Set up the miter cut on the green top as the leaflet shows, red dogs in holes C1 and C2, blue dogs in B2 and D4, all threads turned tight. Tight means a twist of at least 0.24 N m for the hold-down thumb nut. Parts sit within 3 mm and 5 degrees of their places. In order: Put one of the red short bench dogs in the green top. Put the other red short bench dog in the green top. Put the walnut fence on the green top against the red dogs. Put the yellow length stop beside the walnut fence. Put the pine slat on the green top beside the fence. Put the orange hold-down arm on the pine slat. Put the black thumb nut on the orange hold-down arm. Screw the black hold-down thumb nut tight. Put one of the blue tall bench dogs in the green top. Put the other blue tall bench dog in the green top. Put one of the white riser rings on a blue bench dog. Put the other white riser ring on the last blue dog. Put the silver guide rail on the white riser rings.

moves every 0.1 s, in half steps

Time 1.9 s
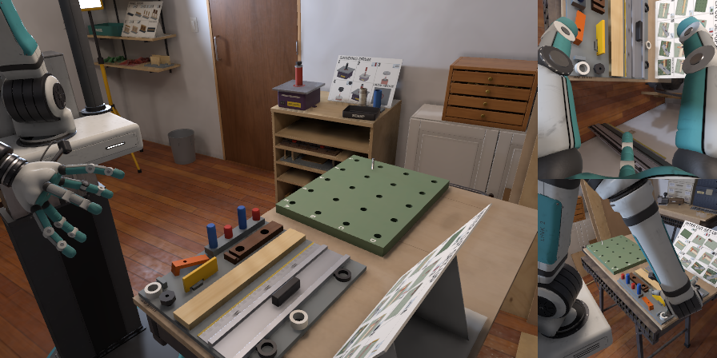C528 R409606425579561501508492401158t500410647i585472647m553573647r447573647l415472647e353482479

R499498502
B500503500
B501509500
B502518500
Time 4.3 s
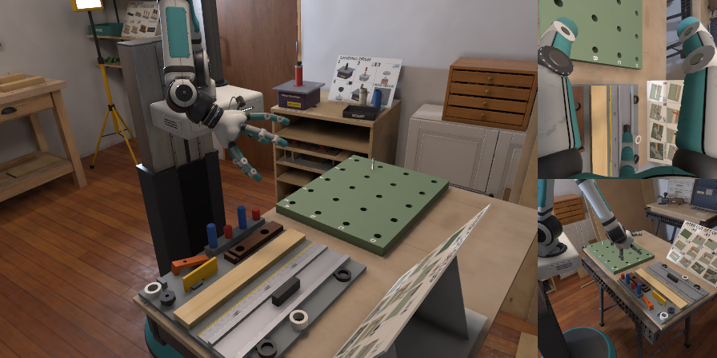C528 R497606493579561501508492401158t500410647i585472647m553573647r447573647l415472647e440482547

hold
hold
hold
hold
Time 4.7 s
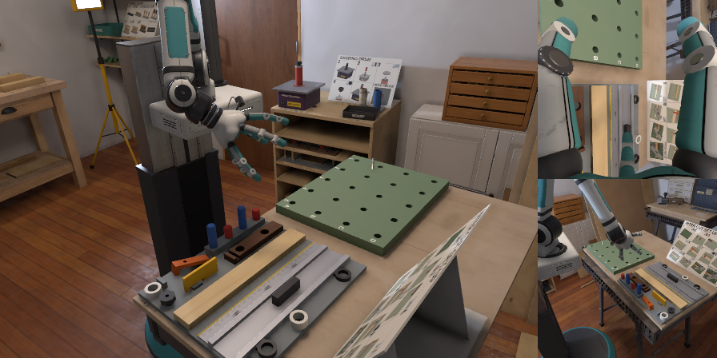C528 R496606493579561501508492401158t500410647i585472647m553573647r447573647l415472647e440482547

hold
hold
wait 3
R499498502e498504509
Re499510517
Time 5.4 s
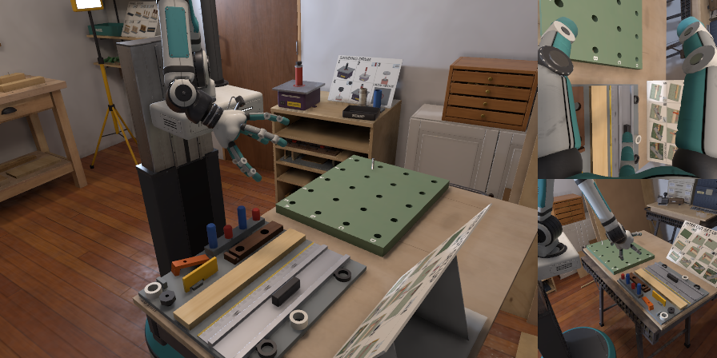C528 R496606493579561501508492401158t500410647i585472647m553573647r447573647l415472647e440482548

Re497514523
R500496500e497518526
Re496522530
Re495526535
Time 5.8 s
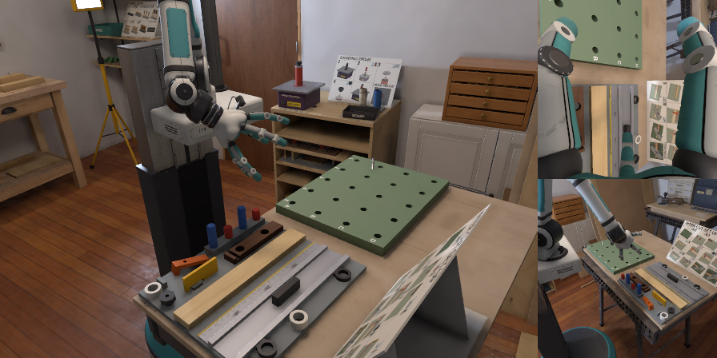C528 R496605493579561501508492401158t500410647i585472647m553573647r447573647l415472647e440486553

Re496530537
R497498500e494532539
Re496534537
Re496536537
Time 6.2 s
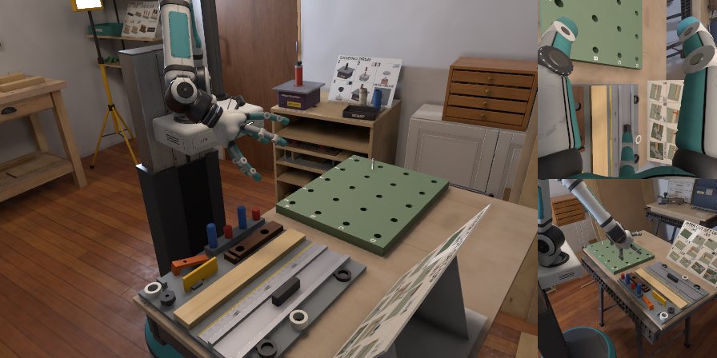C528 R496605493579561501508492401158t500410647i585472647m553573647r447573647l415472647e439493562

Re496538537
Re497540536
Re497540533
Re498540532
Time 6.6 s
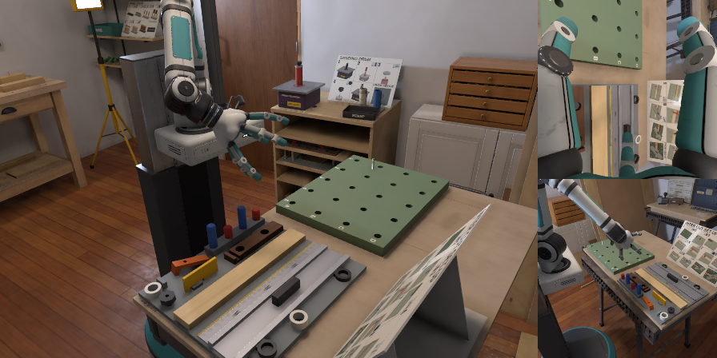C528 R496605493579561501508492401158t500410647i585472647m553573647r447573647l415472647e438501570

Re498538529
R500500500e497534523
Re498528519
Re499524514
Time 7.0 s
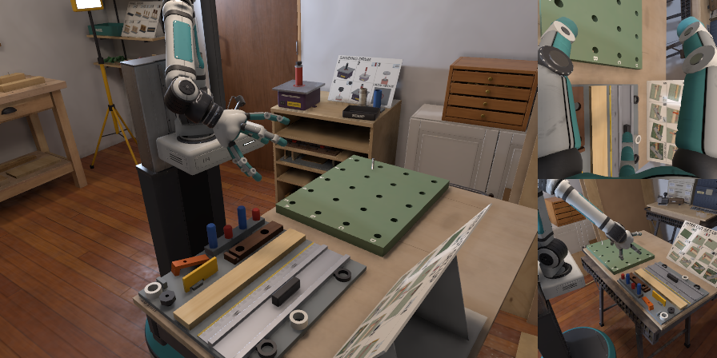C528 R496605493579561501508492401158t500410647i585472647m553573647r447573647l415472647e437509575

hold
Re501512506
hold
hold
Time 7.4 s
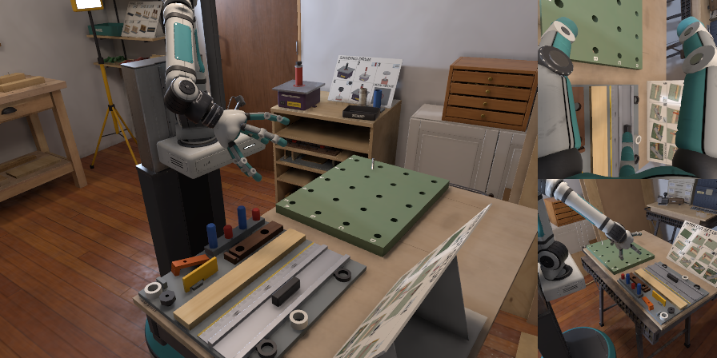C528 R496605493579561501508492401158t500410647i585472647m553573647r447573647l415472647e437511577

R498500499
hold
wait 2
Ri503499499l497499499
Ri511497495l489497495
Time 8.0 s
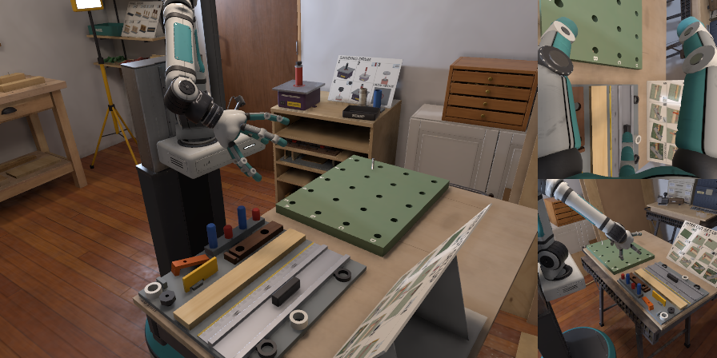C528 R496606493579561501508492401158t500410647i586472647m553573647r447573647l414472647e437511577

Ri514496493l486496493
Ri521493486l479493486
Ri517494488l483494488
hold
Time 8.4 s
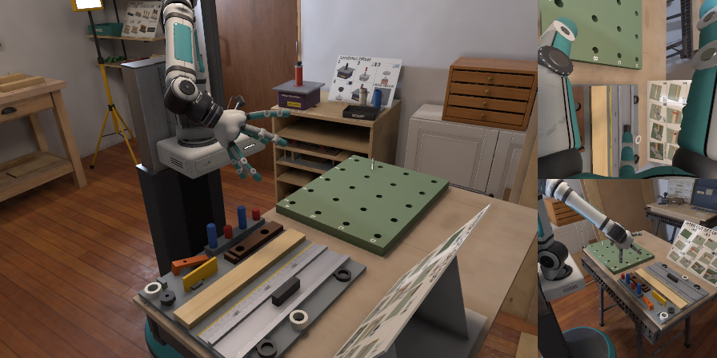C528 R496606493579561501508492401158t500410647i606466635m553573647r447573647l394466635e437511577

Ri507498494l493498494
hold
Rt500501500
R495510503498498506500t500504500m498497500r502497500
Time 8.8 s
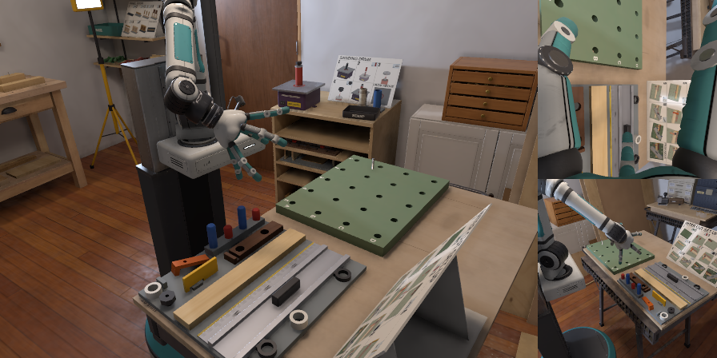C528 R496606493579561501508492401158t500410647i611464631m553573647r447573647l389464631e437511577

R489524507495496516500t500507500m496494500r504494500
R485538509494494531500t500510500m494492500r506492500
R483546512491490544500t500511500m494491500r506491500
R483550512489488553500t500509500m494491500r506491500
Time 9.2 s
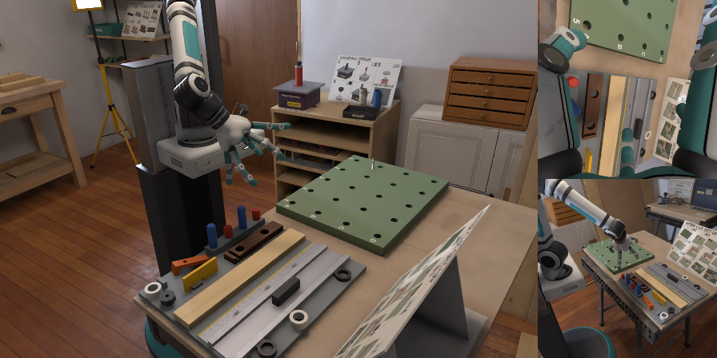C528 R492615496560580501517489402139t500423647i610464632m546563647r454563647l390464632e437511579

R483550512491486557500t500506500m494491500r506491500
R481552511492484558500t500505500m493491500r507491500
R481554511494482559500t500505500m493491500r507491500
R484556510494484556500t500506500m493491500r507491500
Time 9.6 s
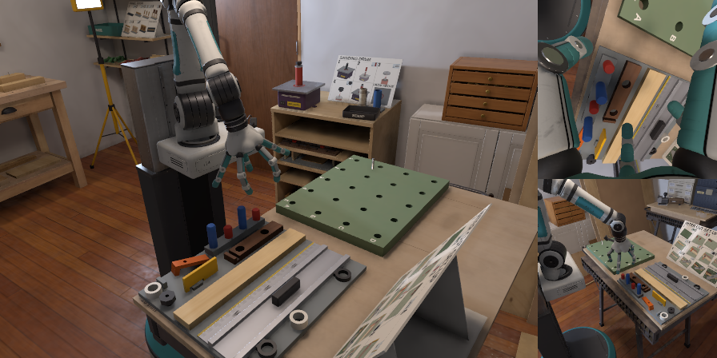C528 R488626498526597501531493405120t500429647i610464632m539554647r461554647l390464632e437511575

R485556509496486550500t500507500m493491500r507491500
R491550505498490534500t500508500m493491500r507491500
R496538502499494514500t500509500m493491500r507491500
R496520502499498504500t500509500m493491500r507491500
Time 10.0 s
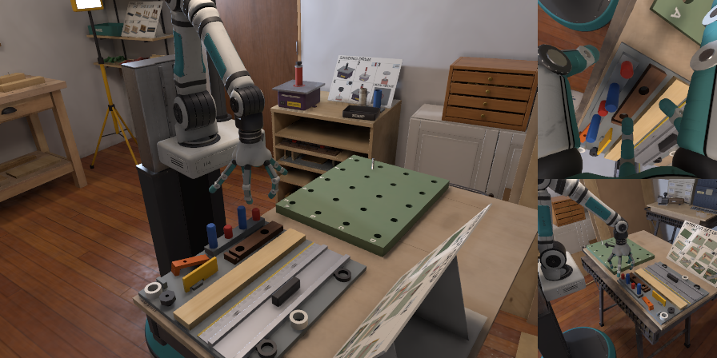C528 R486638499500600500539500408093t500440647i610464632m530542647r470542647l390464632e442511566

R496506502t500508500m493490500r507490500
Rt500508500m493490500r507490500
Rt500509500m493490500r507490500
Rt500511500m493490500r507490500
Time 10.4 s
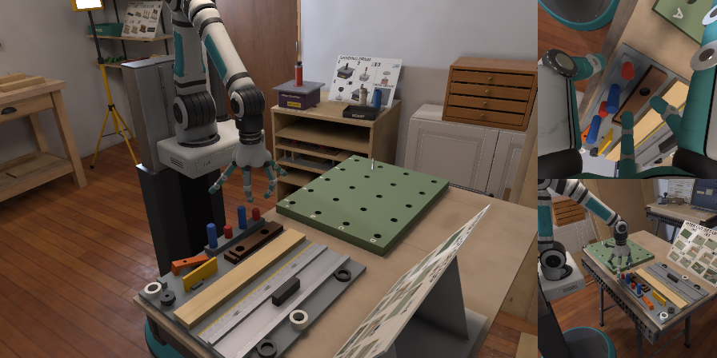C528 R486638499500600500539500408068t500450647i610464632m522531647r478531647l390464632e442512566

Rt500511500m493490500r507490500
Rt500511499m496495499r504495499
R496498499t500511499m496495499r504495499
Rt500512500
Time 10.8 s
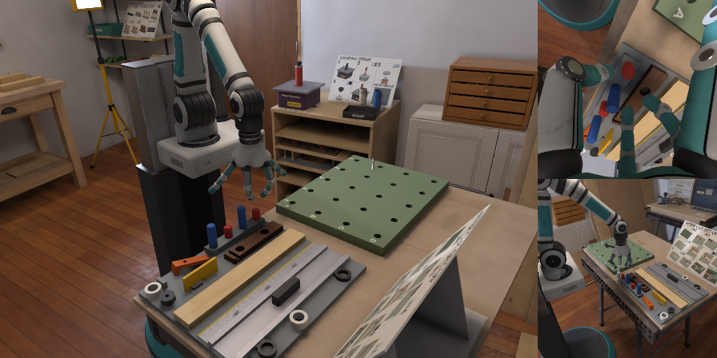C528 R485638499500600500539500408046t500464646i610464632m516523646r483523646l390464632e442512566

Rt500511500m499498500r501498500
Rt500504498i502499498m497495498r503495498l498499498
Rt500499500m501500500r499500500
R499504502t500502500m500500501r500500501
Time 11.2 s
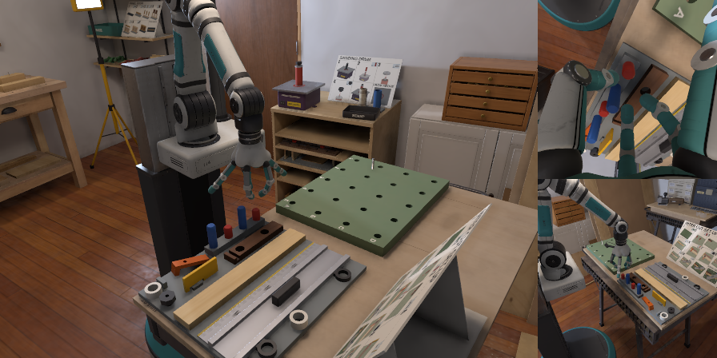C528 R485638499500600500539500408037t500470645i611464631m515520646r485520646l389464631e442512566

R499518502t500509498i501500499m497496498r503496498l499500499
R498534499t500519491i498501502m490487492r510487492l502501502
R500548497t500499501i502499498m501501500r499501500l498499498
R500554497t500494504i503499497l497499497
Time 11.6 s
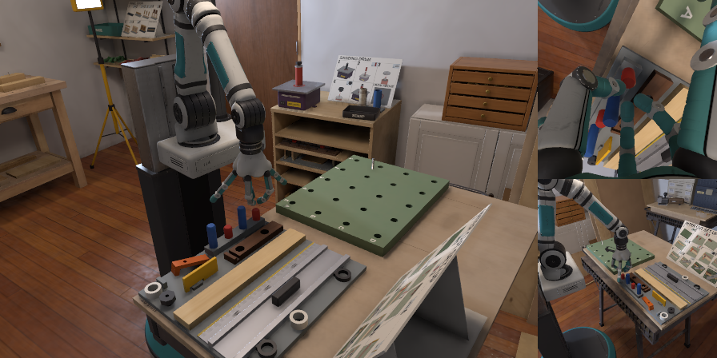C528 R486646499500600500539500408023t500480643i610464632m511515643r489515643l390464632e445512561

R498550499m506508505r494508505
R497540500
R499528502i502499498l498499498
R499518502t500500499
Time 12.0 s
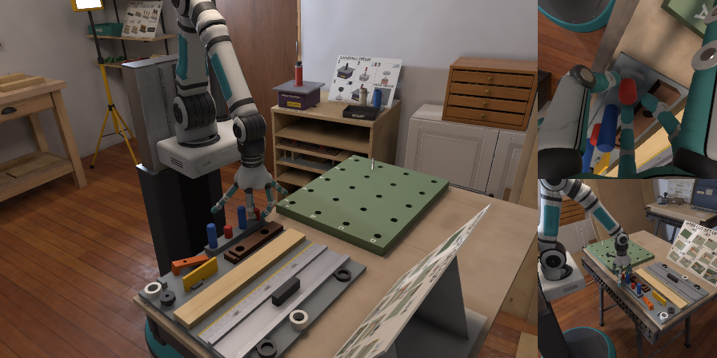C528 R486655499500600500539500408037t500473647i611464631m516521647r484521647l389464631e450514554

R497508500
R497502500i501500499l499500499
hold
hold
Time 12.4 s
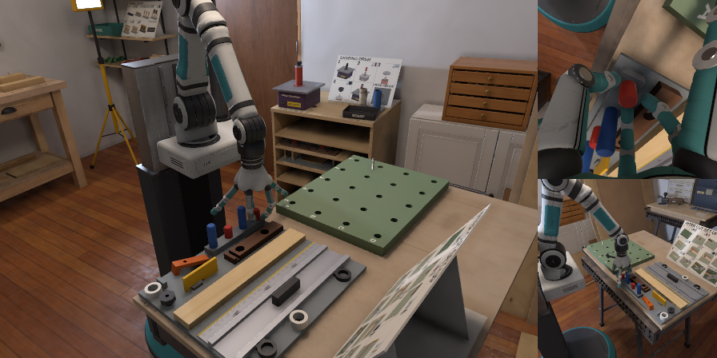C528 R486655499500600500539500408037t500473646i611464631m516521647r484521647l389464631e450514553

Rt500502501m498498500r502498500
Rt500504501m497496500r503496500
Rt500504500m497496500r503496500
Rt500506500m497495500r503495500
Rt500506500m497495500r503495500
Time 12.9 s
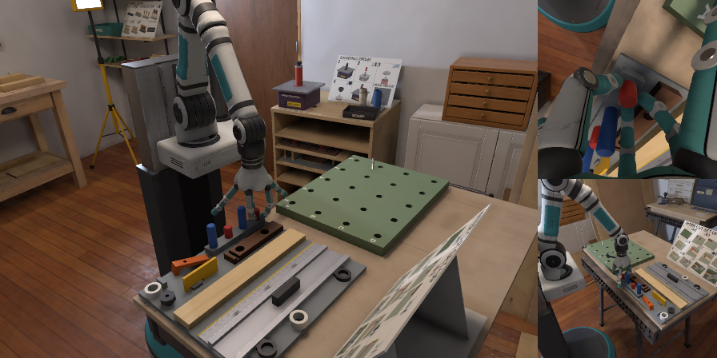C528 R486655499500600500539500408028t500478647i611464631m513517647r487517647l389464631e450514553

Rt500505500m496495500r504495500
Rt500506500m496495500r504495500
Rt500501499m499499499r503497499
Rt500509495i501500499m495493495r505493495l499500499
